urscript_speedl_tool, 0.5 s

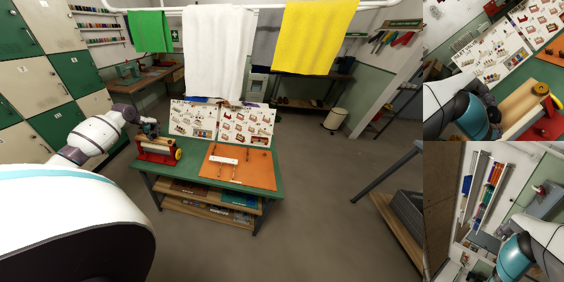R 647 338 -165, 24 -15 96, 97 -3 -25, 119, tips 21 -14 152, 30 130 154, 6 130 155. L -381 555 742, -2 100 0, -38 -1 -93, 33, tips 22 -32 153, 30 -86 155, 5 -85 154. Base. Head 37 39. Camera 749, 0 63 78, 100 0 0

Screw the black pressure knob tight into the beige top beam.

speedl(in_tool([0.000, 0.000, 0.000, 0.00, 0.00, 0.00]), a=5) # right
rq_move(0) # right
set_thumb([0.000, 0.000, 0.000]) # right
set_index([0.000, 0.000, 0.000]) # right
set_middle([0.000, 0.000, 0.000]) # right
speedl(in_tool([-0.001, 0.004, 0.001, -0.01, 0.01, 1.58]), a=5) # left
rq_move(218) # left
set_thumb([-0.001, 0.006, 0.000]) # left
set_index([0.001, -0.005, 0.000]) # left
set_middle([-0.001, -0.002, 0.000]) # left
set_base([0.000, 0.000, 0.000])
set_head([0.00, 0.00])
